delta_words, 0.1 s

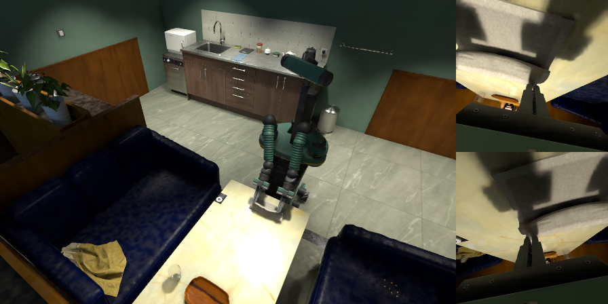R 195 1343 1055, -37 65 -67, 88 0 -48, 4. L 350 1340 971, -37 64 -67, 88 1 -48, 3. Base. Camera 2131, 0 65 76, 100 0 0

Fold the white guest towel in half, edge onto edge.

R right 17 down 20 away 29 tipnear 3 tipleft 1 open 1 L right 16 down 21 away 30 tipnear 3 tipleft 1 close 3 B500500500
